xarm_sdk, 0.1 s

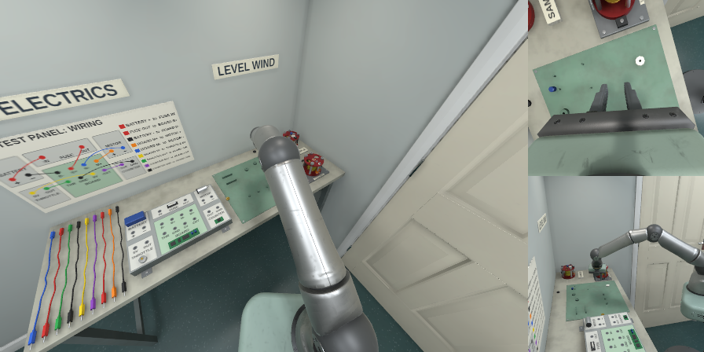R 700 119 97, 16 -36 -92, -93 -37 -2, 30. Head 2 45. Camera 14 153 719, 70 3 -71, 4 -100 0
arm.set_servo_cartesian([700.1, 119.3, 97.2, -179.1, -23.2, -68.4])
arm.set_gripper_position(229)
head.move(2.2, 45.4)

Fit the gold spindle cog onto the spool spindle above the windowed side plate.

arm.set_servo_cartesian([673.4, 163.2, 89.3, -179.1, -21.1, -69.5])
